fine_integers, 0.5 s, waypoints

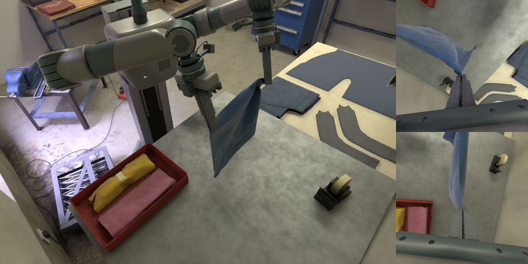R 702 -86 355, 29 12 -95, 94 18 31, 2. L 648 194 354, 31 -1 -95, -73 64 -25, 3. Base. Camera 1130 -391 887, -58 35 -73, 56 83 -5
70189,-8605,35498,18794,22948,4227,195,64779,19361,35429,-12070,25848,-2131,299,0,0,0

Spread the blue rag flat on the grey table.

63881,-9700,34404,19230,23463,3134,0,58460,18342,34371,-11294,27106,-1829,86,-6,-8,-1
